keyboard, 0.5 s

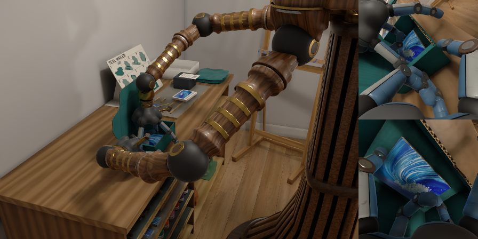R -144 780 1390, 0 100 0, -32 0 -95, 150, tips 0 -99 182, 139 0 161, 0 71 181, 26 0 113. L -157 758 1288, 34 40 85, 93 -1 -36, 154, tips 0 67 181, -28 0 107, 0 -107 176, 15 0 138. Base. Camera 803, 0 43 90, 100 0 0

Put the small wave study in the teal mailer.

R> z16 thumb 0 -18 -6 middle 0 -5 -1 L> x14
